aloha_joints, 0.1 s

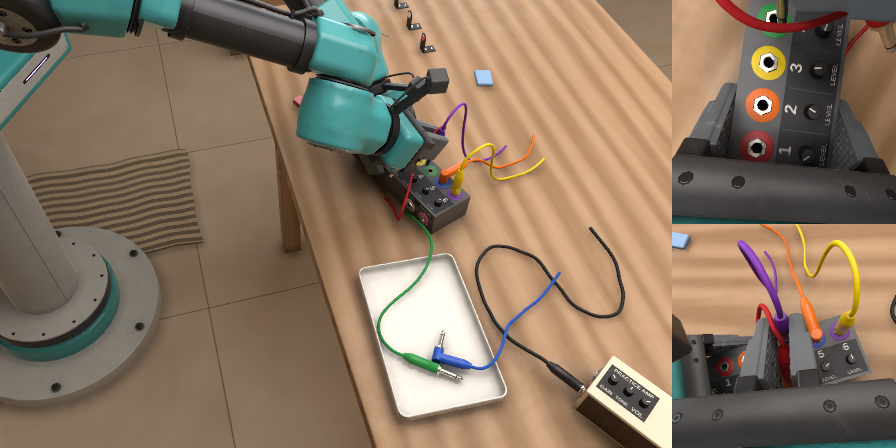R joints -14 67 53 30 18 -60, 902 18 111, 63 54 -56, 65 -76 0, 12. L joints -10 64 68 12 15 -46, 849 52 32, 52 -43 -74, -63 -77 0, 70. Camera 928 -645 749, -14 60 -79, 96 27 3
[-0.175, 1.119, 1.191, 0.206, 0.268, -0.796, 0.74, -0.236, 1.173, 0.920, 0.529, 0.320, -1.048, 0.13]

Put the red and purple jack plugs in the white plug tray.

[-0.172, 1.135, 1.188, 0.195, 0.257, -0.793, 0.58, -0.245, 1.150, 0.920, 0.480, 0.345, -0.988, 0.00]
